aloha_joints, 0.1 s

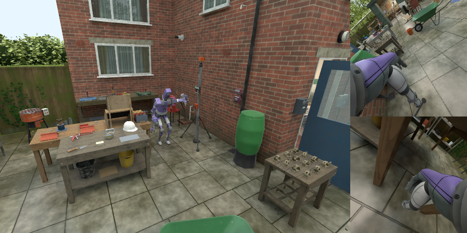R joints -8 7 1 91 -32 -56 113, 119 -327 434, 0 9 -100, 0 -100 -9, 32, tips 15 23 124, 23 70 125, 6 70 126, -10 40 66. L joints 134 64 -65 114 81 -96 48, 499 253 1098, 0 0 -100, -100 0 0, 72, tips 15 12 123, 15 -106 124, 6 -44 74, -10 -40 66. Torso joints 334. Base. Camera 3449 -1544 2097, -83 44 -34, 47 88 1
[2.337, 1.110, -1.127, 1.994, 1.406, -1.681, 0.831, 0.75, 0.015, 0.012, 0.123, 0.015, -0.106, 0.124, 0.006, -0.044, 0.074, -0.010, -0.040, 0.066, -0.139, 0.125, 0.017, 1.580, -0.551, -0.984, 1.973, 0.33, 0.015, 0.023, 0.124, 0.023, 0.070, 0.125, 0.006, 0.070, 0.126, -0.010, 0.040, 0.066, 0.334, 0.000, 0.000, 0.000]

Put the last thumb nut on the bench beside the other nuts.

[2.339, 1.113, -1.125, 2.000, 1.409, -1.683, 0.835, 0.75, 0.015, 0.012, 0.123, 0.016, -0.106, 0.124, 0.006, -0.044, 0.074, -0.010, -0.040, 0.066, -0.142, 0.125, 0.018, 1.580, -0.552, -0.980, 1.976, 0.33, 0.015, 0.023, 0.124, 0.023, 0.070, 0.126, 0.006, 0.070, 0.125, -0.010, 0.040, 0.066, 0.334, 0.010, 0.000, 0.000]
